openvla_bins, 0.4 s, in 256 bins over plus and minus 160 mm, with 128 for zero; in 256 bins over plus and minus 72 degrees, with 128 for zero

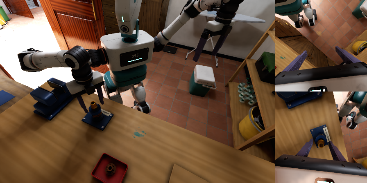R -207 66 601, -4 68 73, 78 -44 45, 70. L 353 -187 662, -4 68 73, 88 -32 35, 128. Base. Camera 606, 4 -68 -73

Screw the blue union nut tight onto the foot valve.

127 141 142 129 119 118 140 128 128 128 128 128 128 255 128 128 128
